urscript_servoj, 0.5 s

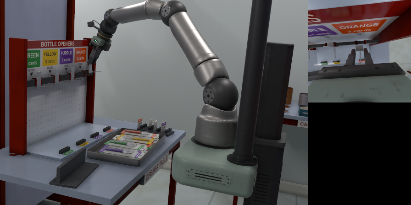R joints 36 42 14 59 3 58 -29, 693 -308 1110, 42 1 -91, 1 -100 0, 25. Torso joints 528. Base. Camera -153 1233 1279, 32 -93 -19, -94 -34 7
servoj([0.6240, 0.7249, 0.2358, 1.0328, 0.0505, 1.0133, -0.5083])
rq_move(197)
set_torso([0.528])
set_base([0.000, 0.000, 0.0000])

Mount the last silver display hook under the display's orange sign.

servoj([0.6009, 0.7827, 0.2279, 0.9265, 0.0399, 1.0504, -0.4959])
rq_move(255)
